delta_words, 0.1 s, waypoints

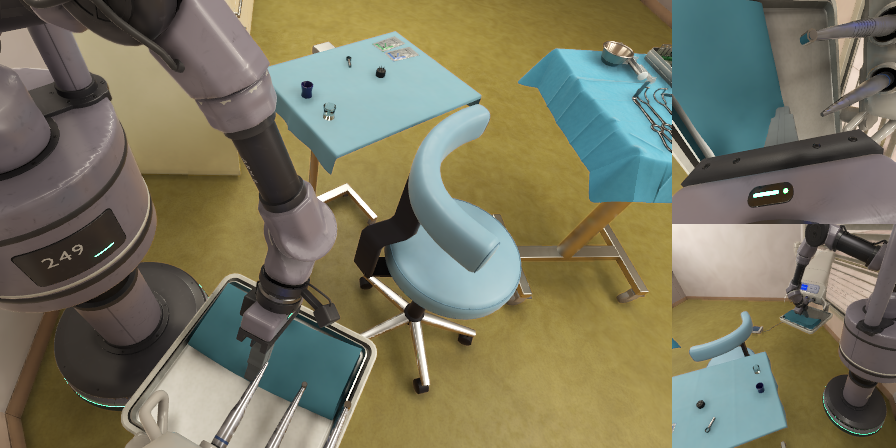R -60 646 185, -22 86 -45, -38 -50 -78, 0. Camera 665, 8 80 60, 99 -11 0

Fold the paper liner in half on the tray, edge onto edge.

R down 2 tipaway 1
